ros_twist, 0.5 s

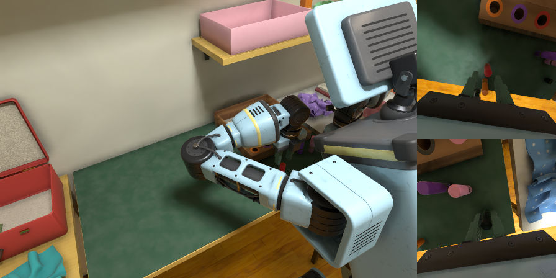R 366 -123 53, 10 0 -100, 0 -100 0, 22. L 367 115 108, 8 -1 -100, -1 -100 1, 36. Base. Camera -148 611 762, 72 -31 -63, -44 -89 -7

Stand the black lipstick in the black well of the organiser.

right_twist: {linear: {x: 0.000, y: 0.000, z: 0.008}, angular: {x: 0.00, y: 0.00, z: 0.00}}
right_gripper: {position: 0.012}
left_twist: {linear: {x: 0.000, y: 0.000, z: 0.000}, angular: {x: 0.00, y: 0.00, z: 0.00}}
left_gripper: {position: 0.036}
cmd_vel: {linear: {x: 0.000, y: 0.000}, angular: {z: 0.000}}
